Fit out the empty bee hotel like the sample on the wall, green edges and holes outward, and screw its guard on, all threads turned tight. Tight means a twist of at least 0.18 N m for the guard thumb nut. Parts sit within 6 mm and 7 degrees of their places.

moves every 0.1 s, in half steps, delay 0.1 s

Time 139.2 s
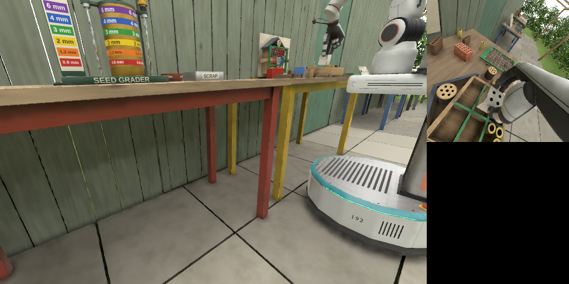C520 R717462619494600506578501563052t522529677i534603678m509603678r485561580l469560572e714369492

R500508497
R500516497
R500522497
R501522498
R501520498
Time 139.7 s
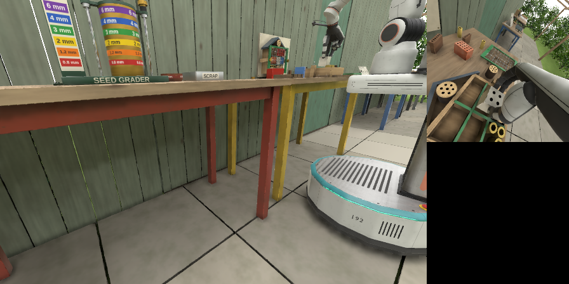C520 R717466619494600506578501563052t522529677i534603678m509603678r485561580l469560572e714369493

R501512498
R502504497
R503502495
R500502497497500498500
R496504502493500495500
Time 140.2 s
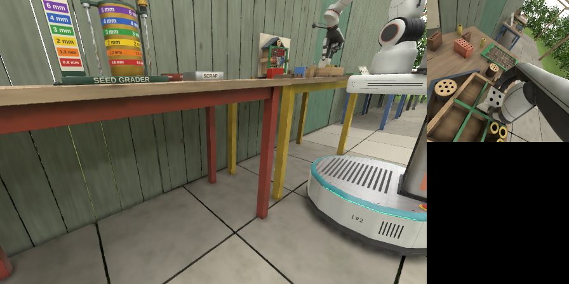C520 R717469618494600506578501563052t522529677i534603678m509603678r485561580l469560572e714369494

R491506506490500493500
R492506504490500493500
R496502502
hold
hold
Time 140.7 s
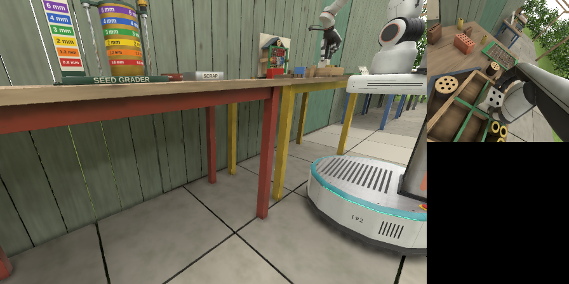C520 R716471619498600499578502562052t522529677i534603678m509603678r485561580l469560572e712370499

hold
R497518498500498500500
R494536498
R494546498
R495540497
R498530496
